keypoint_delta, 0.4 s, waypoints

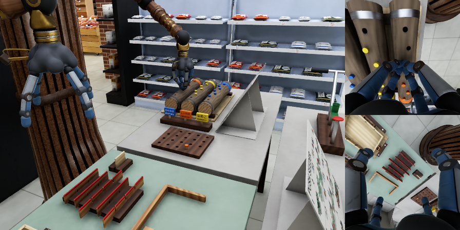R -326 282 706, 0 100 0, 48 0 87, 195, tips 0 -110 179, 109 0 179, 0 109 179, -109 0 179. L 53 499 1524, 0 100 0, -95 0 -31, 0, tips 0 9 180, 10 -1 181, 0 -10 181, -11 0 180. Base. Camera 621, -1 41 91, 100 2 0

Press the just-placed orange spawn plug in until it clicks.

R501499501 L500487479482500494517500505t500514499i513501498m500487498r488500499 B500500500
